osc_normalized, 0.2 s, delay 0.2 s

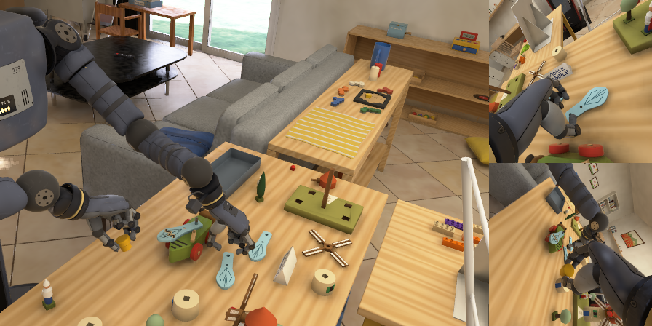R 488 -127 150, 39 9 -92, 25 95 20, 23, tips 15 28 124, 25 67 125, 5 65 125, -10 43 56, -22 42 51. L 664 64 36, -3 -5 -100, -98 -19 4, 21, tips 17 -21 106, 17 -71 107, 6 -44 69, -10 -41 61, -22 -40 56. Camera 912 -781 781, -24 84 -49, 94 33 11

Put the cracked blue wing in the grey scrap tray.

[0.000, 0.000, 0.000, 0.000, 0.000, 0.000, 0.83, 0.000, 0.000, 0.000, 0.000, 0.000, 0.000, 0.000, 0.000, 0.000, 0.000, 0.000, 0.000, 0.000, 0.000, 0.000, -0.081, 0.034, 0.121, 0.014, -0.008, -0.205, 0.56, 0.000, 0.000, 0.000, 0.000, 0.000, 0.000, 0.000, 0.005, 0.006, 0.000, 0.000, 0.000, -0.003, 0.000, 0.009]
